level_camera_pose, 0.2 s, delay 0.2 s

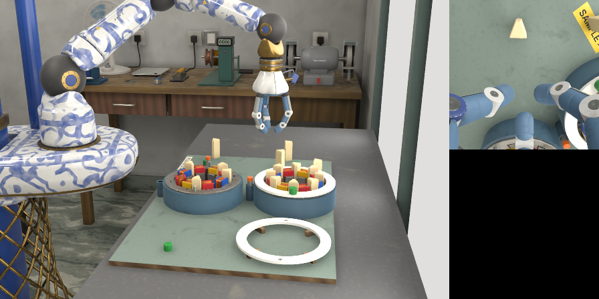R 113 380 1352, 0 100 0, 22 0 -98, 22, tips 0 -19 147, 17 10 147, -17 10 146. Base. Camera 528, 0 31 95, 100 1 0
R528595588500600500522500402022t500500500i500500500m500500500 B500500500

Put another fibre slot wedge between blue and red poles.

R536607599500600500519500402023
